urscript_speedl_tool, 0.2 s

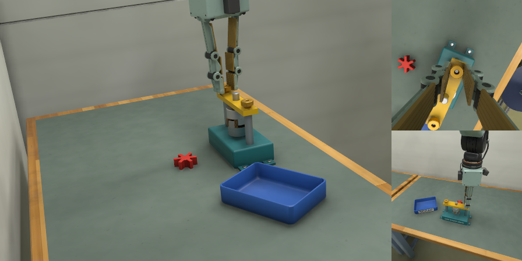R 38 349 1252, 0 100 0, 85 0 53, 27. Camera 510, -3 35 94, 100 10 0

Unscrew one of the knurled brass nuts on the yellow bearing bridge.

speedl(in_tool([0.003, 0.001, 0.000, 0.00, 0.00, -1.56]), a=5)
rq_move(229)
